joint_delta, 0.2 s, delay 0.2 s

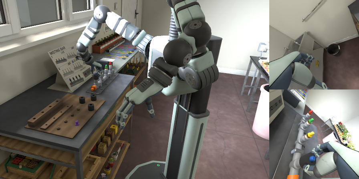R joints 132 31 -22 99 44 -42 101, 274 -532 115, -1 0 -100, -96 -28 1, 27, tips 15 18 104, 19 59 106, 5 56 106, -9 36 47. L joints 160 -14 -62 125 -56 -16 -17, 407 354 344, 0 0 -100, -100 0 0, 81, tips 13 10 103, 18 -89 104, 3 -89 105, -11 -90 102. Torso joints 709. Base. Camera 632 789 662, -40 -81 -43, -91 42 5

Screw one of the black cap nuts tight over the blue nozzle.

R464641559287595232748485t502514497i500491497m500492497r500500500 L501498500501500499501500 B500500500
